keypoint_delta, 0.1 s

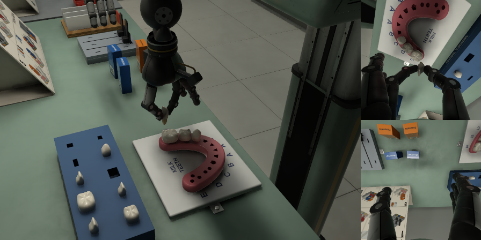R -212 328 876, 0 100 0, 43 0 -90, 126, tips 0 -75 145, 23 74 147, 0 74 147, -23 74 147. L -34 472 644, 0 100 0, -71 0 -71, 9, tips 0 14 144, 23 -82 144, 0 -12 146, -23 -84 143. Base. Camera 599, 0 61 79, 100 0 0

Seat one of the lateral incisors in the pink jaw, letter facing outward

R500500500i500500500 L552502501510499504494499494t500492497i500500500m500514494r500500500 B500500500
